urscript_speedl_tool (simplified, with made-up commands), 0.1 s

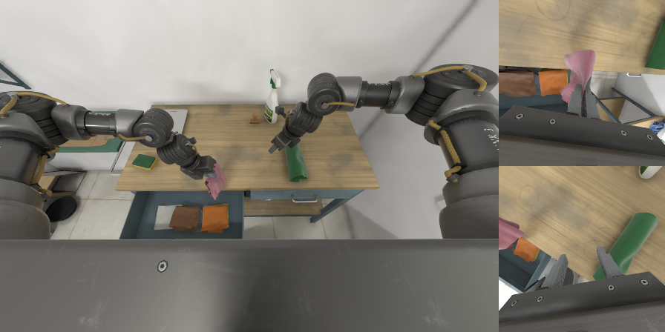R 111 535 417, -25 94 24, 70 0 71, 55. L -145 581 304, 33 94 8, 94 -32 -9, 4. Base. Head 0 59. Camera 1572, 0 86 52, 100 0 0

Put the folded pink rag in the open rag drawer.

right: speedl(in_tool([0.000, 0.000, 0.000, 0.00, 0.00, 0.00]), a=5)
right: rq_move(127)
left: speedl(in_tool([-0.136, -0.018, 0.002, -0.20, -0.03, -0.03]), a=5)
left: rq_move(240)
set_base([0.000, 0.000, 0.00])
set_head([0.00, 0.00])
